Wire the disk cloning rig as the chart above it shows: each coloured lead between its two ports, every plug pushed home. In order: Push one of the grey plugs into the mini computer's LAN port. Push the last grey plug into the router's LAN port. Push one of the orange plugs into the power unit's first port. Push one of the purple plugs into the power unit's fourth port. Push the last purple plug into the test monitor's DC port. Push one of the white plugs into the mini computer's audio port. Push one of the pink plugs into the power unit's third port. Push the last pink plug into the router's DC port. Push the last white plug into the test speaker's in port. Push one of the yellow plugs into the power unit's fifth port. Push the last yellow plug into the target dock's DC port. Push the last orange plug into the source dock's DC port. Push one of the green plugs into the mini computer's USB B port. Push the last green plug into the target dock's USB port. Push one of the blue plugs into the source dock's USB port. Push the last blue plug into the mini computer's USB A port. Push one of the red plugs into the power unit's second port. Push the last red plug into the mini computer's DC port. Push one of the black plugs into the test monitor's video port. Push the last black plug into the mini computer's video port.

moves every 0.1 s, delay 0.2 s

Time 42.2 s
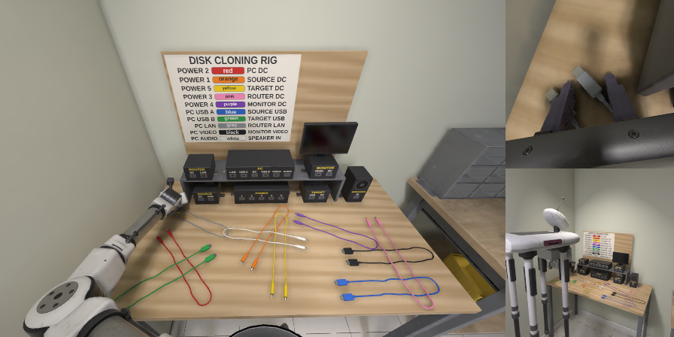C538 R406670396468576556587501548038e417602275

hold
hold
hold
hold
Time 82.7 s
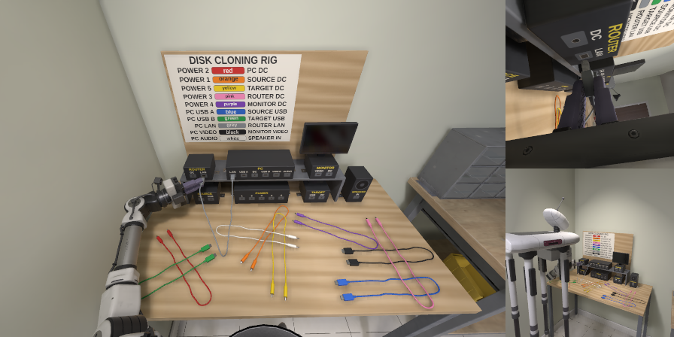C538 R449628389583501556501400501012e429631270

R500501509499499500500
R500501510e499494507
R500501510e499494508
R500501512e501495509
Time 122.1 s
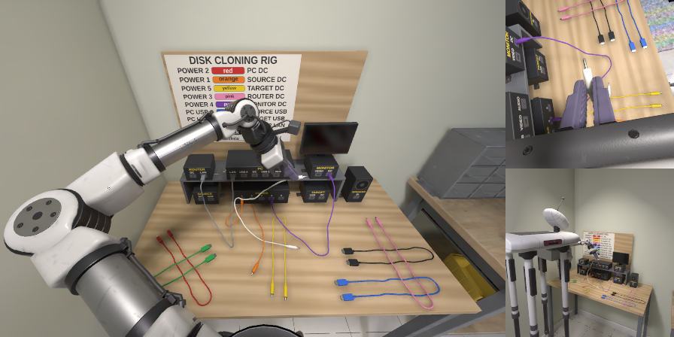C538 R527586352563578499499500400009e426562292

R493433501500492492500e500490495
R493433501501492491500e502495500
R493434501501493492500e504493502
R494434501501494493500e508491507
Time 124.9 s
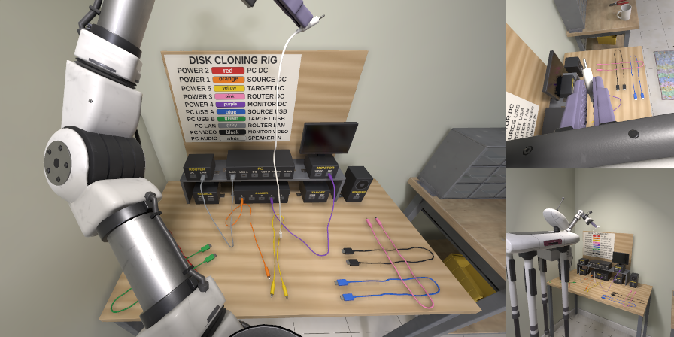C538 R520502353577562516520500402009e444539301

hold
hold
hold
hold
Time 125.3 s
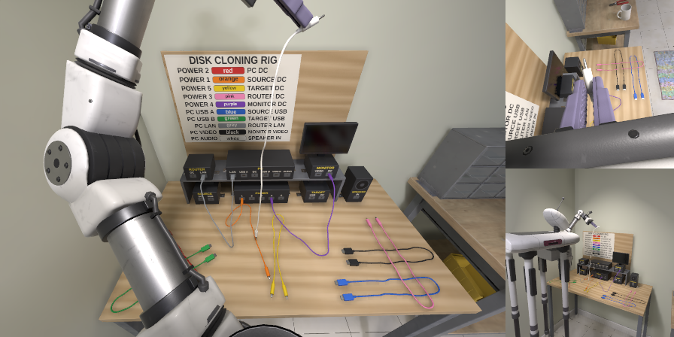C538 R520502353577562516520500402009e444539301

hold
hold
hold
hold
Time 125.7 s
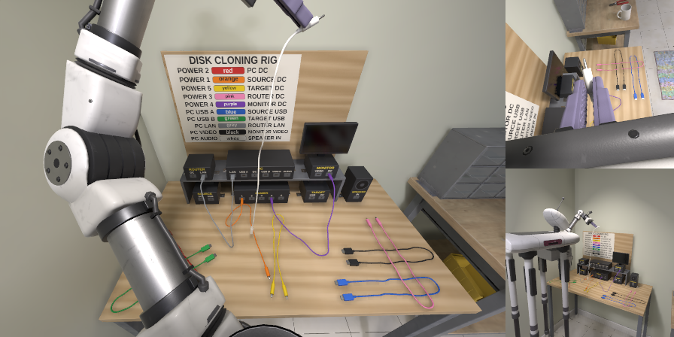C538 R520502353577562516520500402009e444539301

hold
hold
hold
hold
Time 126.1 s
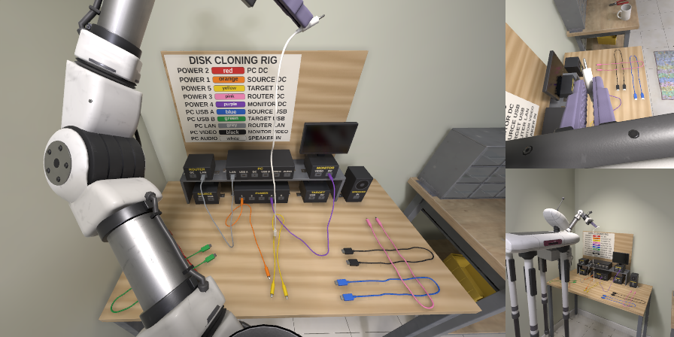C538 R520502353577562516520500402009e444539301

hold
hold
hold
hold
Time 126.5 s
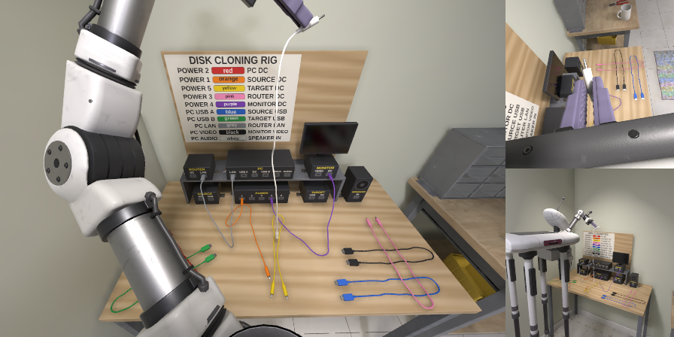C538 R520502353577562516520500402009e444539301

hold
hold
hold
hold
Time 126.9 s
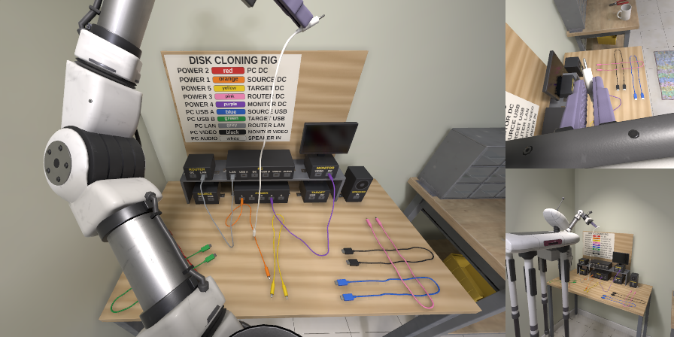C538 R520502353577562516520500402009e444539301

hold
hold
hold
hold
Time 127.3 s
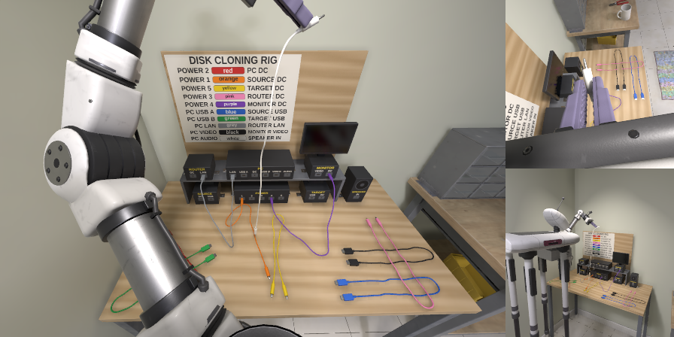C538 R520502353577562516520500402009e444539301

hold
hold
hold
hold
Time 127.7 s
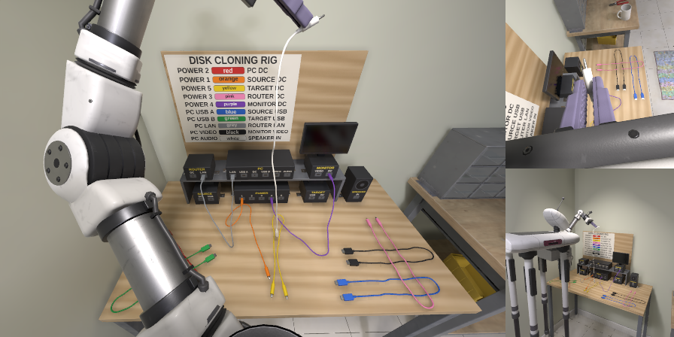C538 R520502353577562516520500402009e444539301

hold
hold
hold
hold
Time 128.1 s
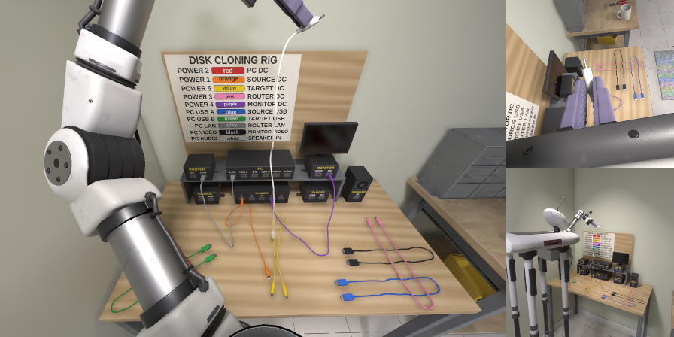C538 R520502353577562516520500402009e444539301

hold
hold
hold
hold
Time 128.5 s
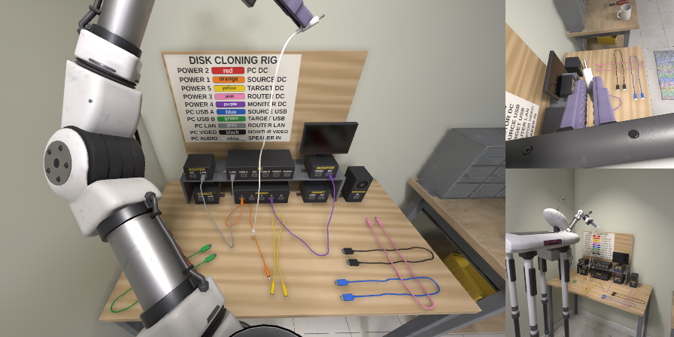C538 R520502353577562516520500402009e444539301

hold
hold
hold
hold
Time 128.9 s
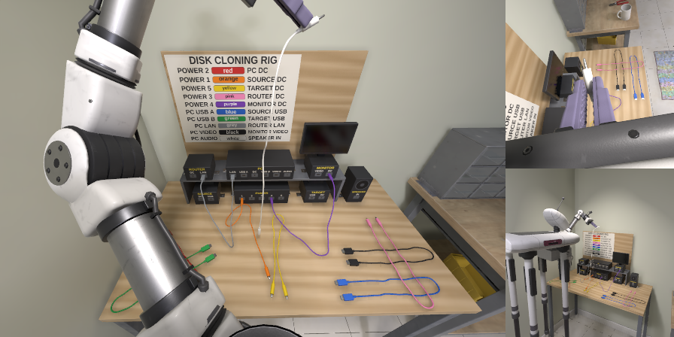C538 R520502353577562516520500402009e444539301

hold
hold
hold
hold
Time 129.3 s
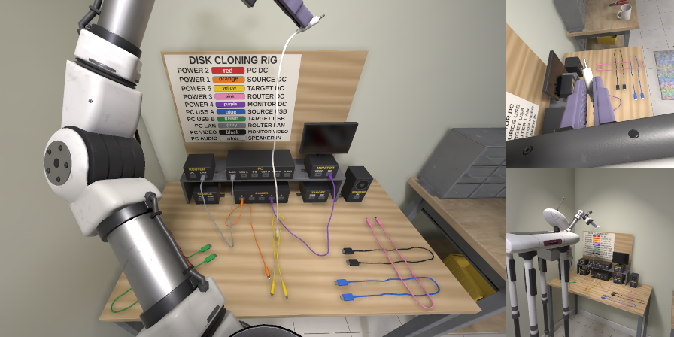C538 R520502353577562516520500402009e444539301

hold
hold
hold
hold
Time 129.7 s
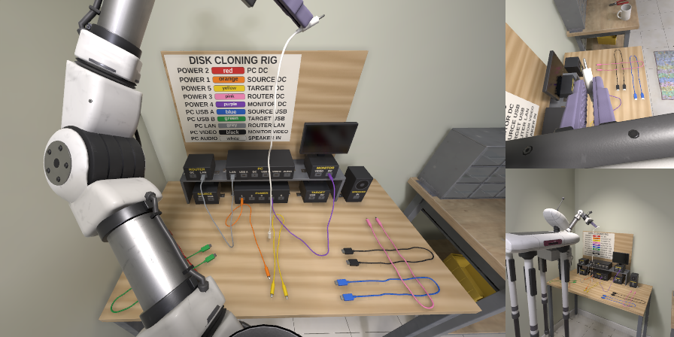C538 R520502353577562516520500402009e444539301

hold
hold
hold
hold
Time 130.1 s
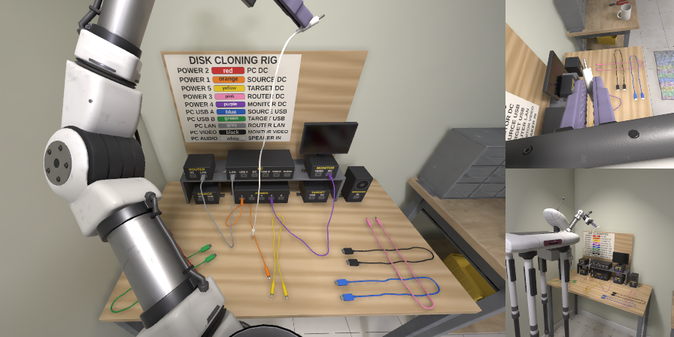C538 R520502353577562516520500402009e444539301

hold
hold
hold
hold
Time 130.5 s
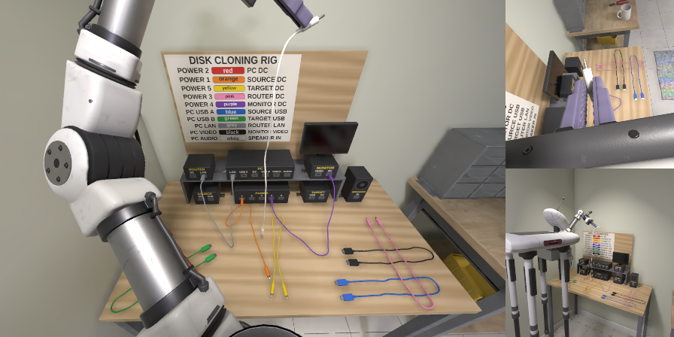C538 R520502353577562516520500402009e444539301

hold
hold
hold
hold
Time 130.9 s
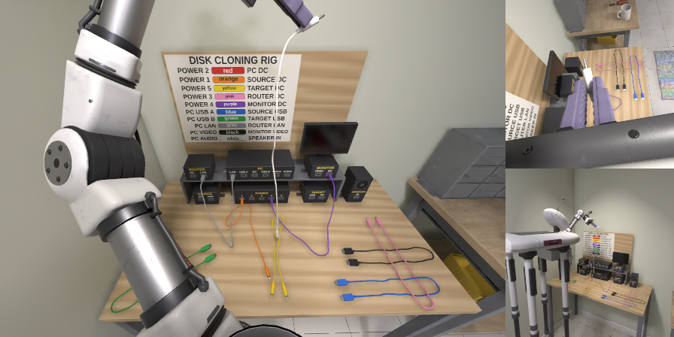C538 R520502353577562516520500402009e444539301

hold
hold
hold
hold
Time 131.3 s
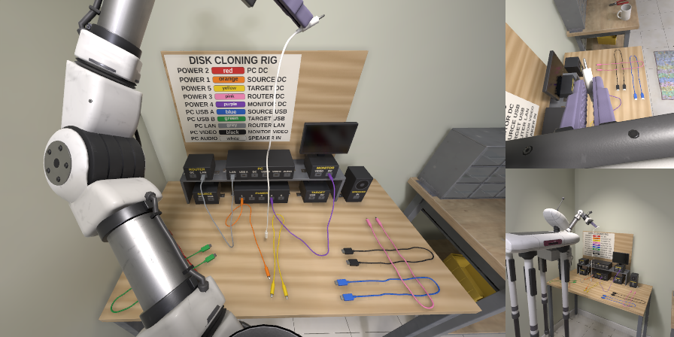C538 R520502353577562516520500402009e444539301

hold
R502500498
R505500497
R510500494
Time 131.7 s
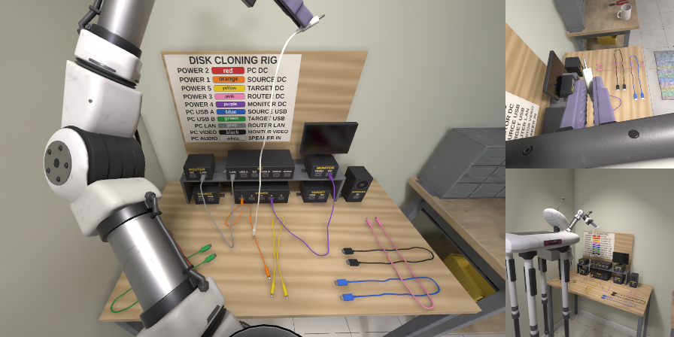C538 R520502353577562516520500402009e444539301

R514500491
R517500488e503502505
R519500486e506505509
R519500486e506504508
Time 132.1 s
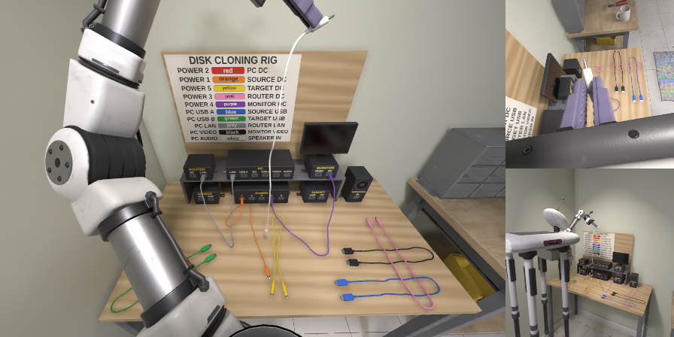C538 R525502351577562516520500402009e444539301

R520501487
R519500487
R519500486
R519500486
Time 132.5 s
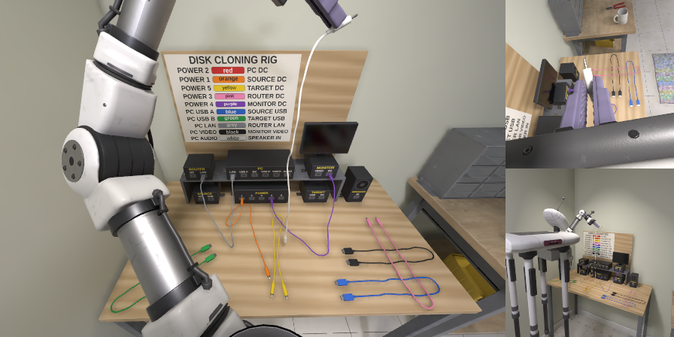C538 R531502346577562516520500402009e446540304

R520502486e506500506
R519511487e505510511
R518524488
R516541489499497501500
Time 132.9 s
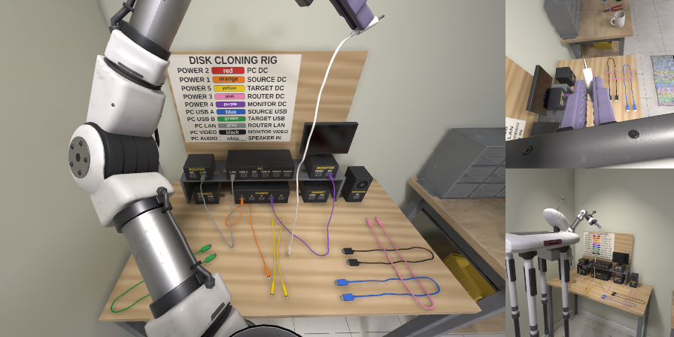C538 R540503340577562516520500402009e448540305

R514554491499494502500e481524498
R509562495499488504500e476521490
R504563499498483506500e476512483
R499561503496479507500e479502479
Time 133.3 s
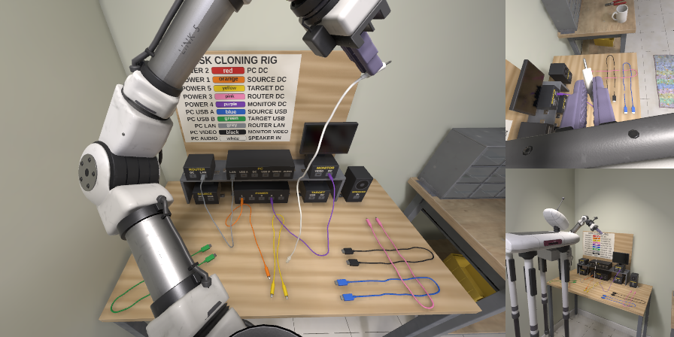C538 R546517336576563519524500403009e445548307

R496557505496477507500e482494477
R494556507495476507500e487488478
R493556508495476507500e492484480
R493556511494476507500e500490493
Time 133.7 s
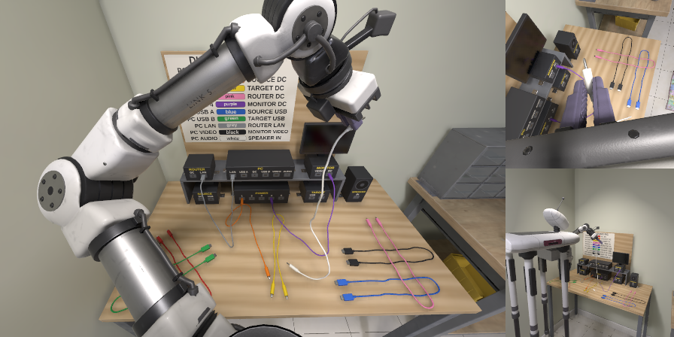C538 R546544337561570537553500415009e436551300

R493555512494476506500e506496504
R492554514493475506500e509503514
R491553515493475505500e512504517
R491553517493475504500e515510522
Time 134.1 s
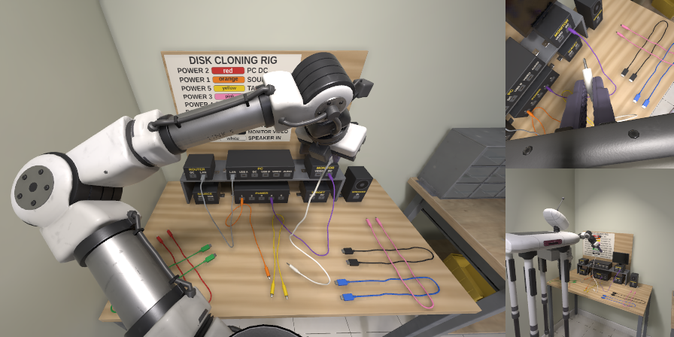C538 R544564340542577547575499434009e435547296

R492552519492476504500e516514525
R492551523492476503500
R491550526492476502500
R491549530493477502500
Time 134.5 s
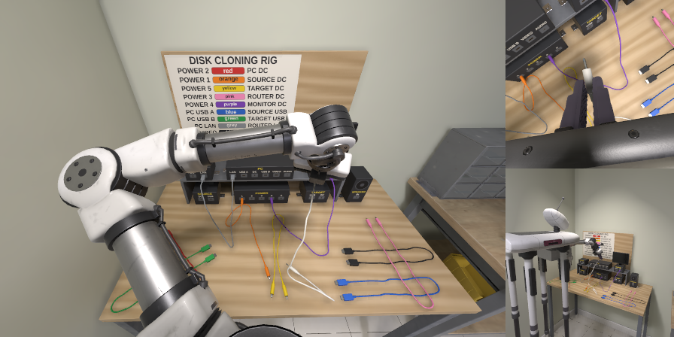C538 R540588348518585550594500467009e440551304

R491549535493480501500e516512518
R491549543495485500500e514518517
R491547550497491500500e511524516
R492540554499496500500e510526515
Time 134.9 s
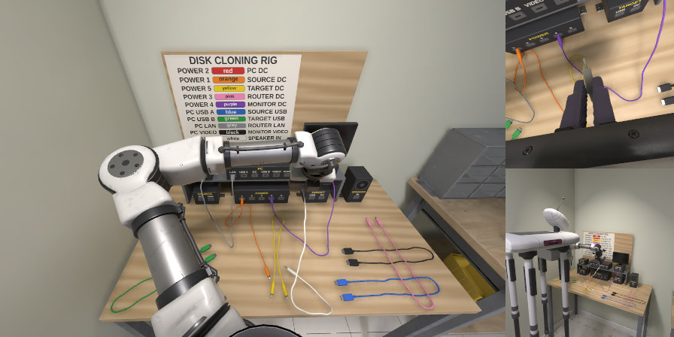C538 R536608361501590544600500496009e447555312

R494532553e510522513
R497521544e509516510
R498512532501500499500e508510507
R500504517
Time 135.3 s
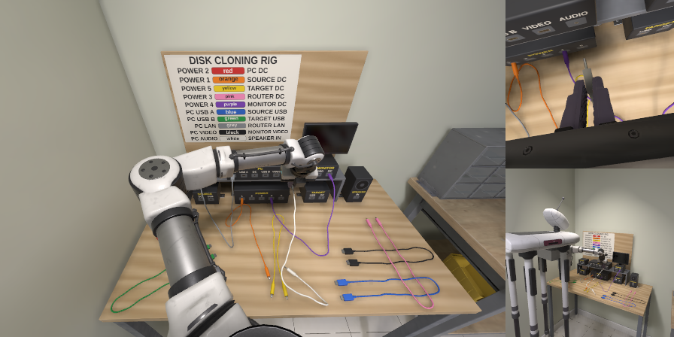C538 R533624381498591542600501503009e451565318

hold
hold
hold
hold
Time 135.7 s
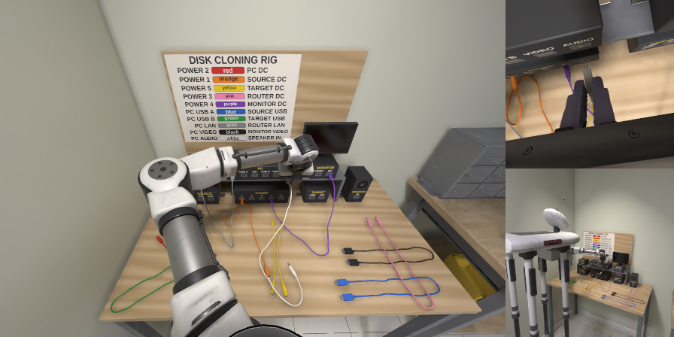C538 R533626387499591543600500503009e453567320

hold
R499500505500501501500
R498500509500501502500
R499501510
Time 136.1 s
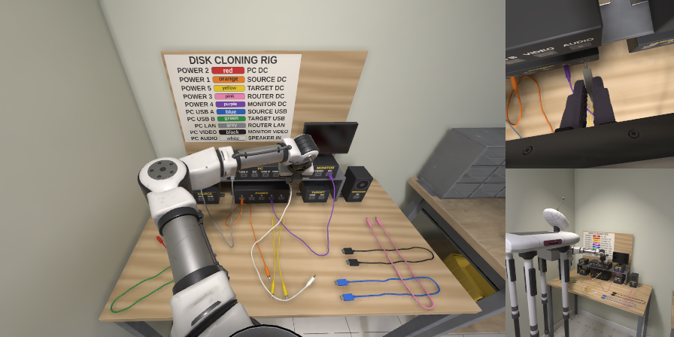C538 R533625387499590543600500502009e453567320

R500500509
R500500509
R500500508
R500500508
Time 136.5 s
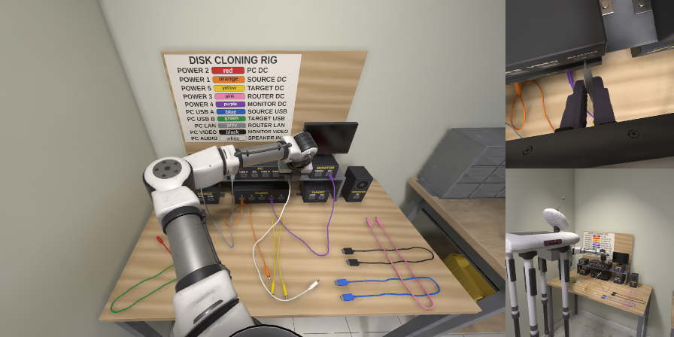C538 R533626391498591542600502502009e455567321

R500500510
R499500511501500500500
R499500511
R499500511
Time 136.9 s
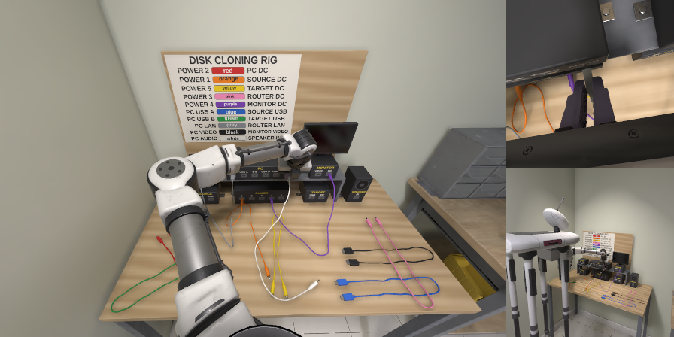C538 R533626394498591541600502502009e456568322

hold
hold
hold
R500500503
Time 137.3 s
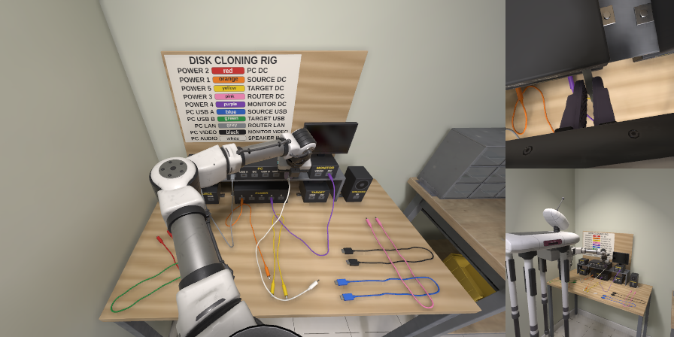C538 R533626395498591541600502501009e457568323

R500500500503500500513
R500500500502500500500
hold
R500500500
R500499498
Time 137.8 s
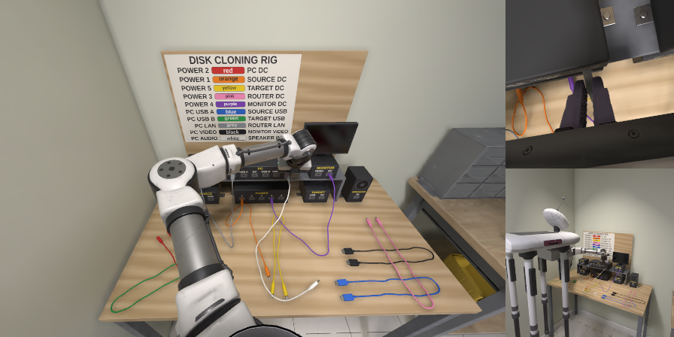C538 R533626394498591542600502501009e456568322

R500493492e497492497
R501487485e495488495
R506484472e495485494
R513486461500500500503
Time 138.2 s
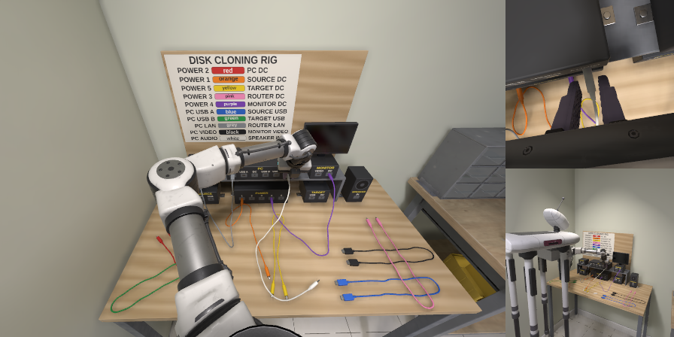C538 R533625393498590543600502501022e456568322

R527491454
R541497455499501500500e519493509
R554505461499502500500e535496517
R561512469499502500500e545500521
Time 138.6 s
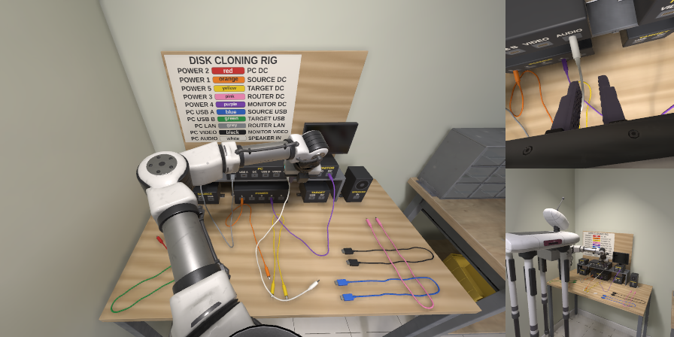C538 R538619380498590543600502502022e455563320

R565518478499503500500e554508523
R566521485e558512521
R566525490499503499500e559515517
R566526494500503499500e560517513
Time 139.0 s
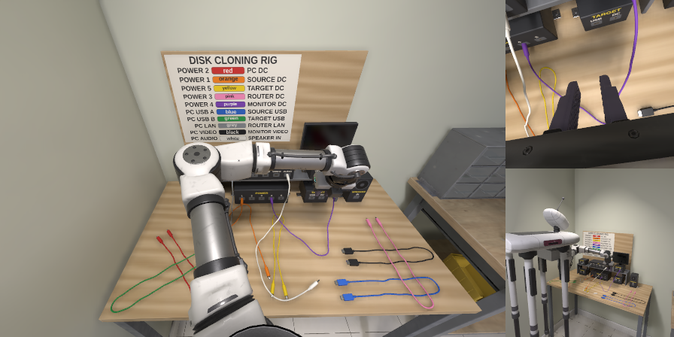C538 R561623367499590543600501499025e472563328

R565529497500503499500e561520509
R564532500500503499500e562524505
R562536503e560526500
R558538506500502499500e556525495
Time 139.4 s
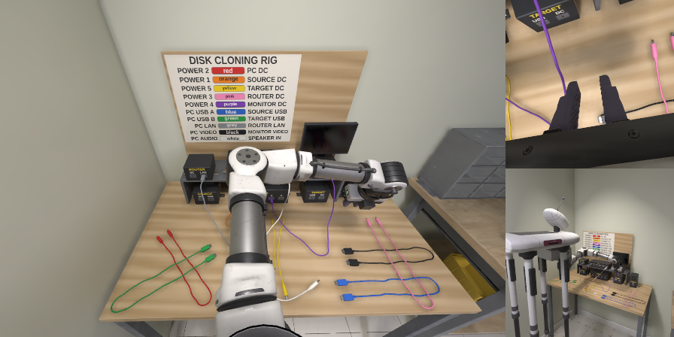C538 R584632364501591542600501495025e497569334

R551540508500502499500
R542539510
R527533509
R514526507
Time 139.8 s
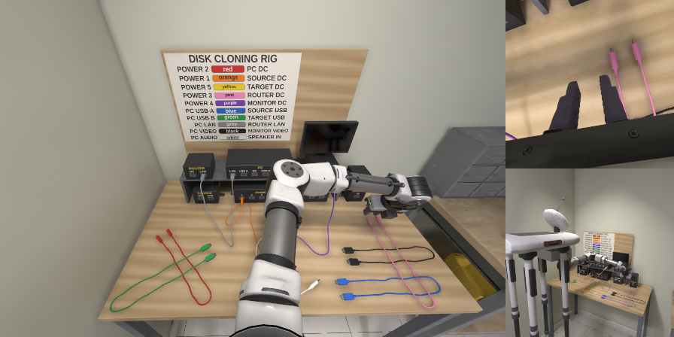C538 R608645365502591542600501493025e520579332

R504514506
hold
hold
hold
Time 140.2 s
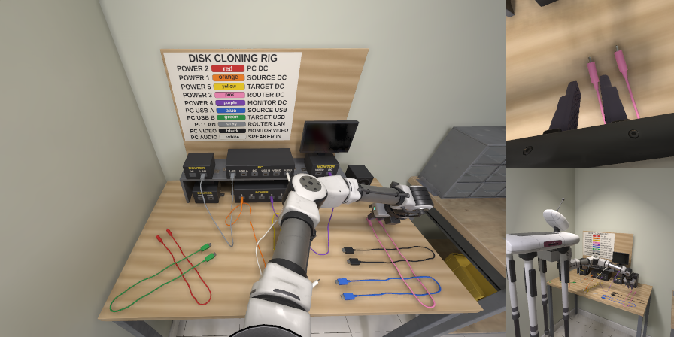C538 R618658368503591542600501492025e529586330

R500500500
R501504502
R503511507500499500500
R503518509500498500500
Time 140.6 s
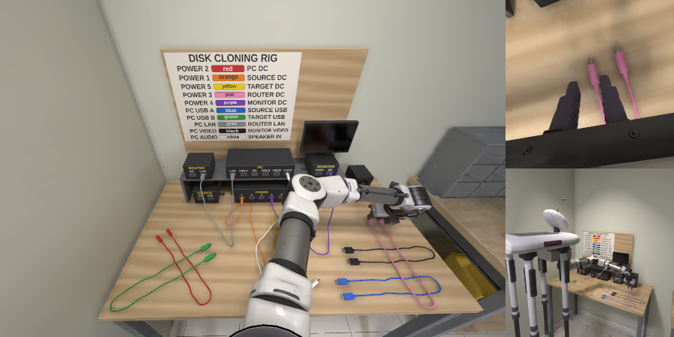C538 R618658368503591542600500491025e528586330

R502521506500498500500
R501520502
R501517500
R500511500
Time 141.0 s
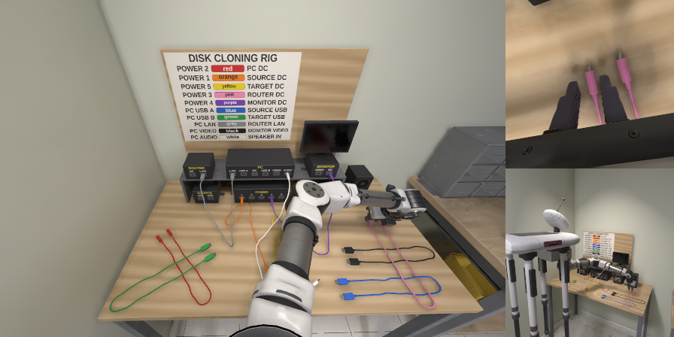C538 R619665371502591542600500494025e531590329

hold
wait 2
R500501501500499500475
hold
hold
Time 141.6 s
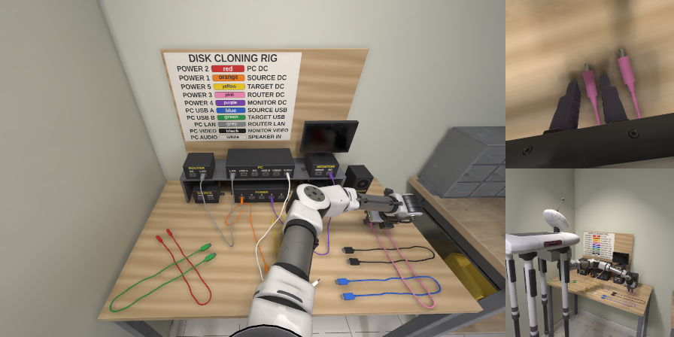C538 R619668371503591542600500493025e532593328

hold
hold
hold
hold
